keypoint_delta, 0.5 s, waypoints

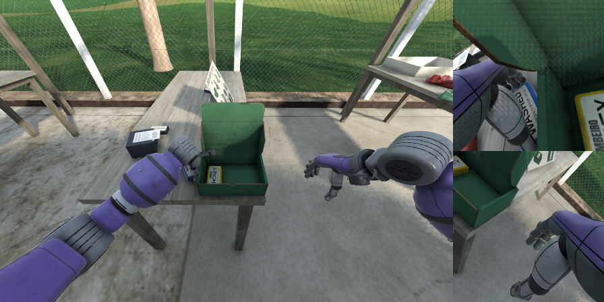R 273 380 259, 1 100 -7, -21 7 97, 68, tips 15 6 125, 21 89 125, 4 88 125, -12 89 121. L -146 491 419, 0 100 0, 37 0 -93, 96, tips 15 20 118, 21 -114 119, 4 -114 121, -13 -115 117. Base. Head 0 43. Camera 1290, 0 68 73, 100 0 0

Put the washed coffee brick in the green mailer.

R500500500501500496499500504t500500500i500501500m500500500r500500500 L500500500496499510504500490t500493505i500507504m499525504r500523505 B500500500
